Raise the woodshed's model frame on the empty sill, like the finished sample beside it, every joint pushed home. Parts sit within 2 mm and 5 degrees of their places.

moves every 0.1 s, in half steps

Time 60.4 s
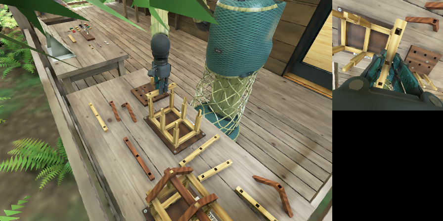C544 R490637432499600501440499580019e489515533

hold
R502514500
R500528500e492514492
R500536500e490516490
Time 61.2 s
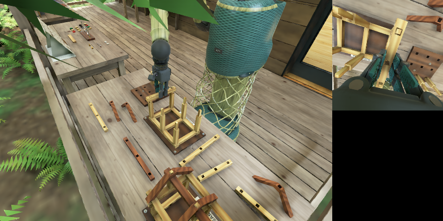C544 R490643432499600500440499580019e488517531

hold
R500502500503500495500
R498498500505500493500
R498498500507500492500
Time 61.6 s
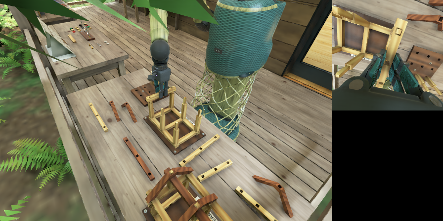C544 R490643432501600501440499580019e487518531

R500500500507500492500
R500510498
R500520500
R500530500503498495500
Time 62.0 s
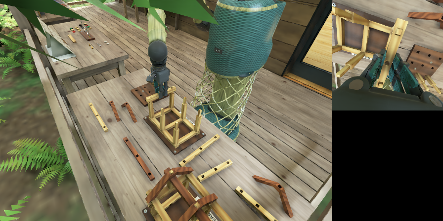C544 R490643432504600504440499580020e485520530

R500534500
R498534500505500495500
R498530498503500495500
R498524498503500497500
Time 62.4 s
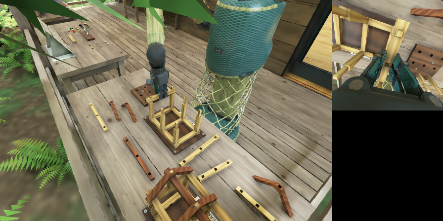C544 R490646432507600506440500580020e483523529

R498524498502500498500
hold
hold
hold
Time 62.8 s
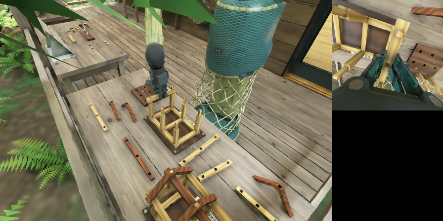C544 R490646432509599507440500580019e482524529

R498510498502500500500
R497500497505500497500e490512500
R497498497505500493500e485518499
R495500497505500493500
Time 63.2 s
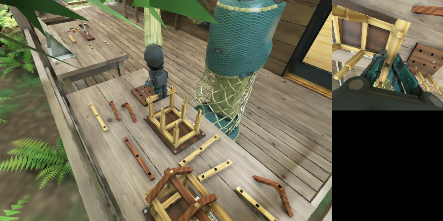C544 R490646432510599509440499580019e481526529

R498510498505500495500
R500520498
R500524498503500495500
R498526500503500495500
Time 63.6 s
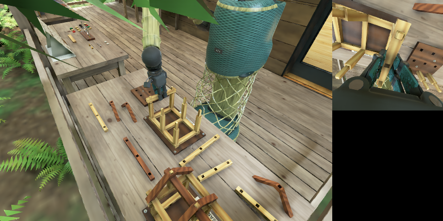C544 R490646431515598512440499580019e480528528

R498526500503500495500
R498526498503500497500
hold
hold
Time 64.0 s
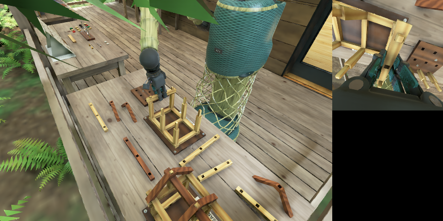C544 R490647432518597514440499580019e478531527

hold
R500518498500500500500
R502514500
R502506500
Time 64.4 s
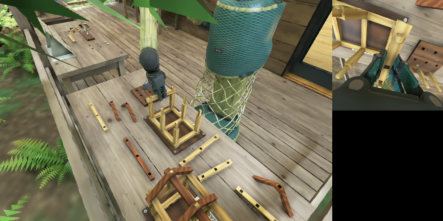C544 R490647432519597515440499580019e478531527

R502500500498500502519
R502498500
hold
hold
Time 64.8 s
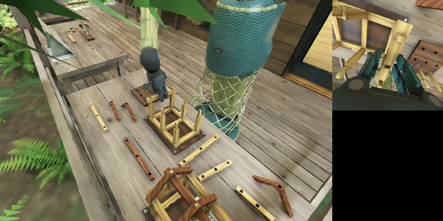C544 R490647432518597514440499580038e479530527

R500500500500500500500
hold
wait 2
R498490498497500505500
R495478497493500508500e507480513
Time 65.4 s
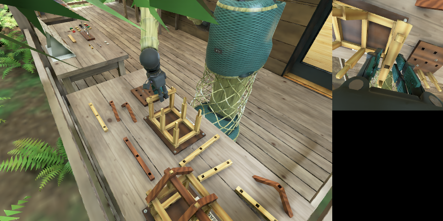C544 R490647431517598514440499580038e479529527

R488462490489500515500e516466517
R480458484486500519500
R475464481488500519500
R478478482489502515462
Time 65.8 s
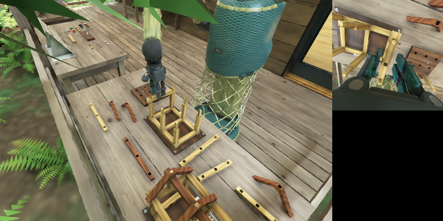C544 R486639429505600505440499580038e484522530

R485498489490502510500
R493512495493500508500
hold
R502504500
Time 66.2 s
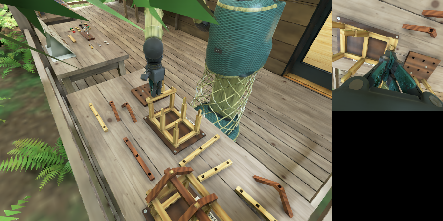C544 R484639427500600500441500580000e486520530

hold
hold
hold
hold
R500508500
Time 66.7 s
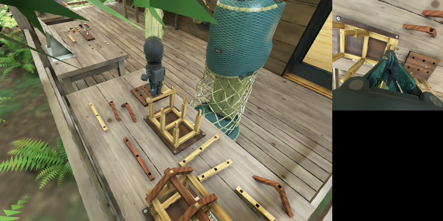C544 R484639427499600500441500580000e486520530

R500518500
R498526498
R498530498
R496540499e489522488
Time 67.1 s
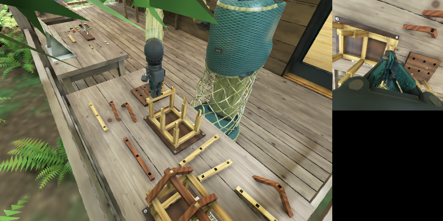C544 R483642427499600499441500581000e486520529

R496538499e488522490
R498530500e492516492
R498530500e496510491
Re498508492
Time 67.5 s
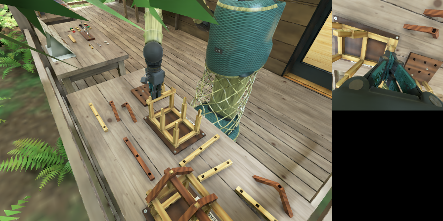C544 R483643427500600500440500580000e485522528

hold
R498528500
R500518500
R500506500500500500524
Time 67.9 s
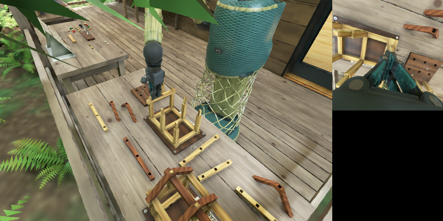C544 R483643427500600500440500580000e485522528

R500494500
R500486500
R502486500
hold
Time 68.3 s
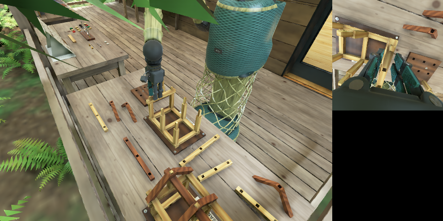C544 R483641427500600500440500580030e486521529

hold
hold
R500488500
R500472500e500492510
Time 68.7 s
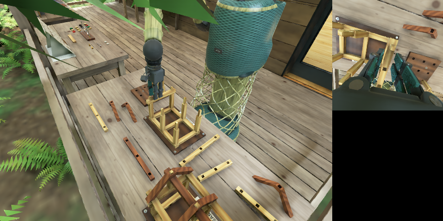C544 R483640427500600500440500580030e486520530

R500454500e501486516
R500446500e506482517
R500456502e505484515
R502472500e504490507
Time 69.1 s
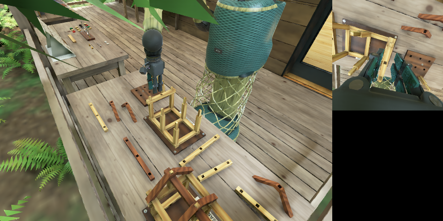C544 R483631427500600500440500580030e487517533

R500486500e502496502
hold
hold
hold
B500500503
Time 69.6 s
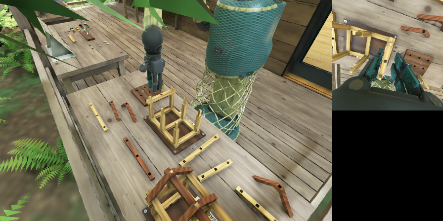C544 R483628427500600500440500580030e487516534

B500500510
B500500521
R504500497 B500500532
B500500543
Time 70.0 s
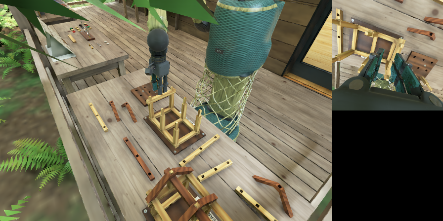C544 R489628421500600500437500578030e489516527

R504500497 B500500552
R504500498 B500500560
B500500567
R502500498 B500500573
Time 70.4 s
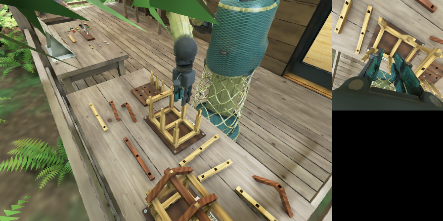C544 R515628402500600500425500566030e499516504

B500500576
R502500500 B500500579
B500500579
B500500579
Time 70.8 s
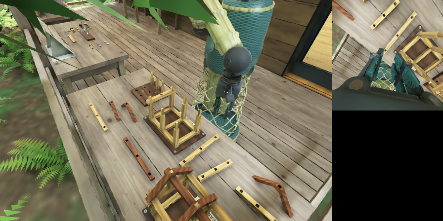C544 R556628383500600500412500547030e517516479

B500500576
B500500572
B500500566
B501500558
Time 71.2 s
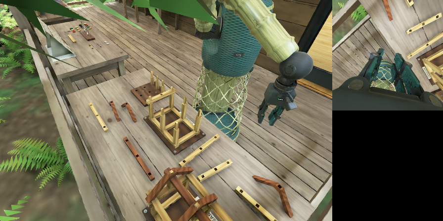C544 R603628374500600500403500524030e538516459

B501500550
R497500501 B500500541
B500500531
R496498502 B500500520
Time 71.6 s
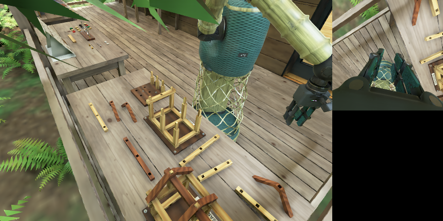C544 R626629374500600500401500513030e553516450

B500500508
R496500499
hold
hold
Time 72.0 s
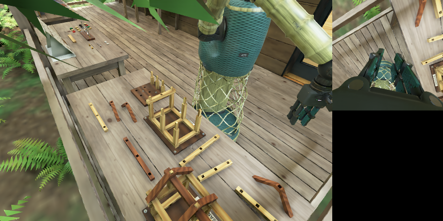C544 R630628374500600500401500510030e554516449

hold
E499500
E487497
E463493
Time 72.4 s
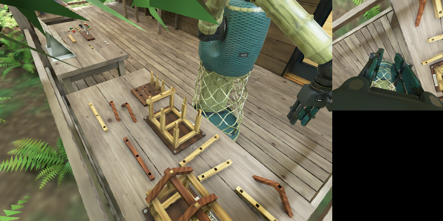C544 R630628374500600500401500510030e554516449

E432487
E400481
E373475
E355472
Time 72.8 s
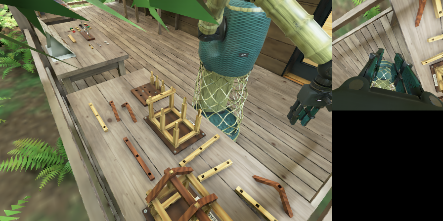C544 R630628374500600500401500510030e554516449

E347470
E349471
E362473
E384477
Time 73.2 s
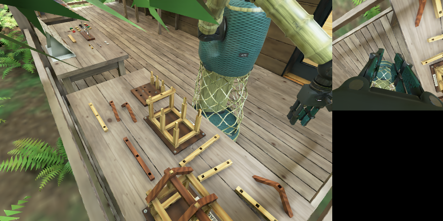C544 R630628374500600500401500510030e554516449

E415483
E449490
hold
hold
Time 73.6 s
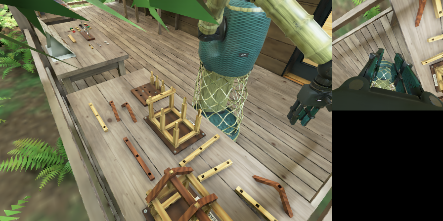C544 R630628374500600500401500510030e554516449

hold
hold
hold
hold
R492504488500496500500
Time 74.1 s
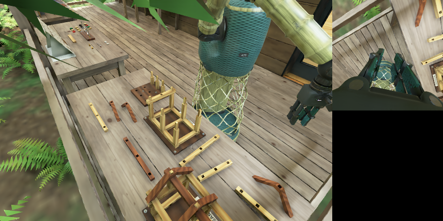C544 R630628374500600500401500510030e554516449

R482512473500490500500
R469526453500484500500
R458536436500478500500
R450540424500474500500e469560458
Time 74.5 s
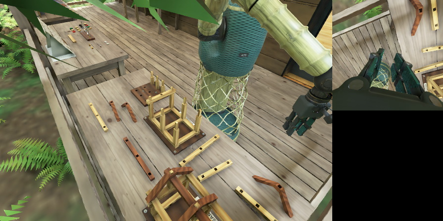C544 R623634362500600500400500496030e551523444

R446540420500472500508e467566457
R446542420497472500500e473566460
R447542421497472500500
R447542421498472501500
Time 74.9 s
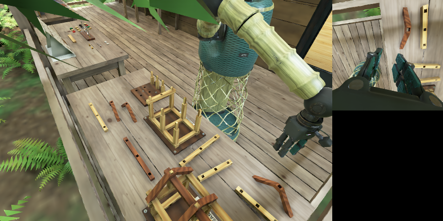C544 R611643345500600500403500475038e545537435

R447542421498472501500
R447544421498472501500
R447542421497472500500
R447542421497472500500e495578467
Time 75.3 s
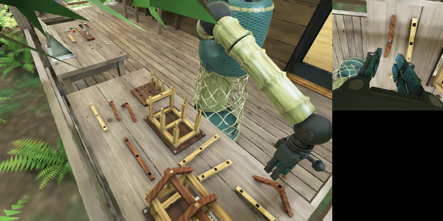C544 R599653328500600500411500455038e544553427

R447544421497472500500e501584467
R451552426498472501500
R458560433498472501500
R468564448497478500500
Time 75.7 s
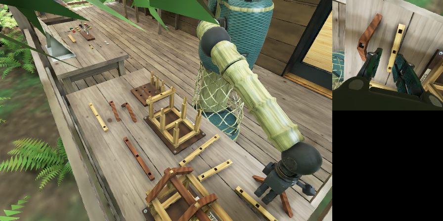C544 R590663314500600500421500439038e546572421

R478564466497486500500
R491548484498492501500
R500530494
R503512500
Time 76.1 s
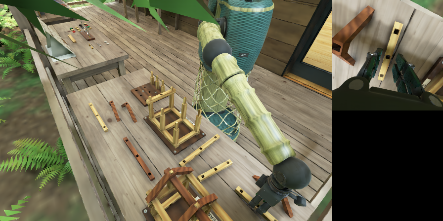C544 R587673309500600500425500434038e549582418

hold
R500498500
hold
hold
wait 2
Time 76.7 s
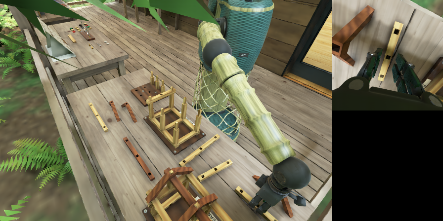C544 R587674309499600500425499434038e549582418

R503498500
hold
hold
hold
R500516500
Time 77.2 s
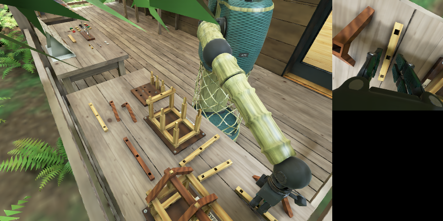C544 R587674309499600500425499434038e549582418

R500532500499502498500
R500538500
R500528500500500500500
R501516502
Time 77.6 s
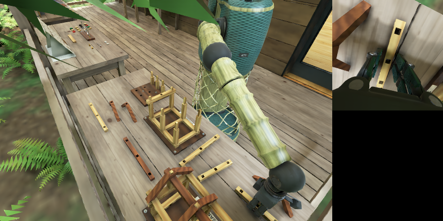C544 R587681309500600499425499434038e550586418

R503504500
hold
R500498500500500500472
hold
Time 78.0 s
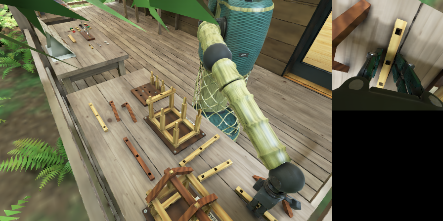C544 R587681309500600499425499434038e550586418

hold
hold
hold
hold
R500482500e493492504
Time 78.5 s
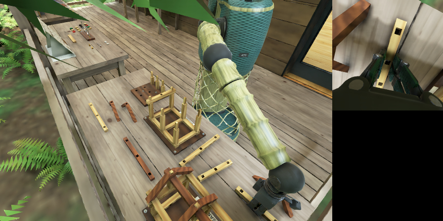C544 R587681309500600499425499434019e550586418

R498460504e484476506
R489432515500508500500e471446512
R478414530500516500500e453422520
R464410547502526499500
